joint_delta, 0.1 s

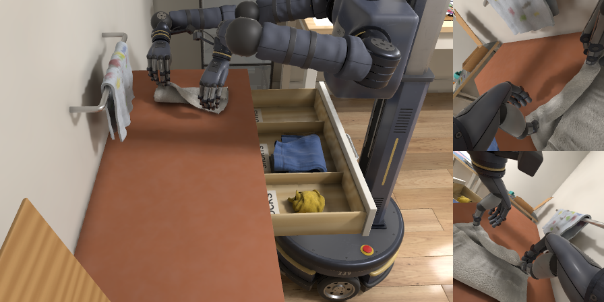R joints 72 16 -60 41 122 -78 -82, 648 -39 821, -4 44 -90, -8 90 44, 0, tips 15 38 125, 22 54 127, 7 53 127, -12 47 122, -28 49 109. L joints 103 4 -113 93 85 -100 152, 497 31 794, -1 -1 -100, -41 -91 1, 41, tips 15 -20 124, 21 -76 125, 4 -76 125, -13 -78 121, -28 -80 109. Torso joints 538. Base. Camera 406 1213 1550, 2 -77 -63, -100 -3 0

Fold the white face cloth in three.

Rt506544474i497473487m498485492r500500500l500500500 L483501493496486515500504t500503501i500499500m500499500r500500500l500500500 B500500500
